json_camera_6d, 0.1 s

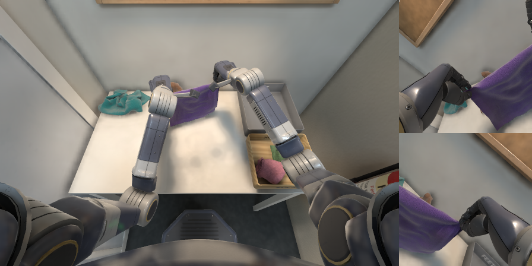R 76 -231 709, -14 14 98, -30 -95 9, 0, tips 15 39 124, 22 46 124, 4 50 126, -13 47 122, -28 49 109. L -133 -166 671, -10 13 99, 22 97 -11, 2, tips 15 -33 125, 21 -51 126, 3 -49 126, -13 -47 122, -28 -49 109. Base. Head 0 58. Camera 1508, 0 -53 -85
{"right": {"position": [0.076, -0.231, 0.709], "rotation": [-0.942, 0.285, -0.176, -0.304, -0.948, 0.093], "gripper": 0.000, "thumb": [0.015, 0.039, 0.124], "index": [0.022, 0.046, 0.124], "middle": [0.004, 0.050, 0.126], "ring": [-0.013, 0.047, 0.122], "little": [-0.028, 0.049, 0.109]}, "left": {"position": [-0.133, -0.166, 0.671], "rotation": [0.972, -0.202, 0.122, 0.215, 0.970, -0.111], "gripper": 0.002, "thumb": [0.015, -0.033, 0.125], "index": [0.021, -0.051, 0.126], "middle": [0.003, -0.049, 0.126], "ring": [-0.013, -0.047, 0.122], "little": [-0.028, -0.049, 0.109]}, "base": [0.000, 0.000, 0.000], "head": [-0.001, 1.012]}

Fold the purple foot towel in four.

{"right": {"position": [0.076, -0.231, 0.709], "rotation": [-0.943, 0.283, -0.174, -0.302, -0.949, 0.094], "gripper": 0.000, "thumb": [0.016, 0.053, 0.118], "index": [0.020, 0.039, 0.121], "middle": [0.004, 0.044, 0.123], "ring": [-0.013, 0.047, 0.122], "little": [-0.028, 0.049, 0.109]}, "left": {"position": [-0.133, -0.166, 0.671], "rotation": [0.972, -0.202, 0.122, 0.215, 0.970, -0.111], "gripper": 0.000, "thumb": [0.017, -0.052, 0.118], "index": [0.020, -0.039, 0.121], "middle": [0.004, -0.043, 0.123], "ring": [-0.013, -0.047, 0.122], "little": [-0.028, -0.049, 0.109]}, "base": [0.000, 0.000, 0.000], "head": [-0.001, 1.012]}
